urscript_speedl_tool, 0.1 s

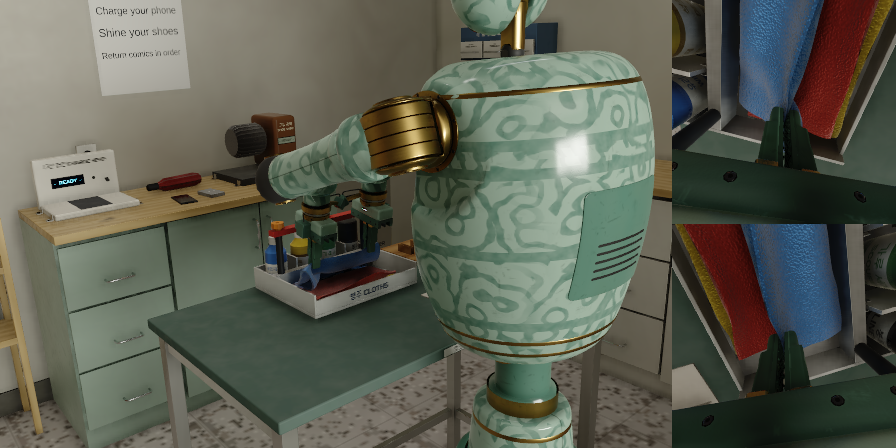R 61 507 1553, -9 99 11, -58 -14 80, 4. L -77 508 1452, -9 99 13, 57 16 -80, 4. Base. Camera 610, -1 27 96, 100 5 0

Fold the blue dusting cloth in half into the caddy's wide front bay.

speedl(in_tool([-0.002, -0.019, 0.013, 0.09, 0.02, 0.01]), a=5) # right
rq_move(255) # right
speedl(in_tool([0.000, 0.023, 0.011, -0.09, -0.01, 0.00]), a=5) # left
rq_move(255) # left
set_base([0.000, 0.000, 0.00])
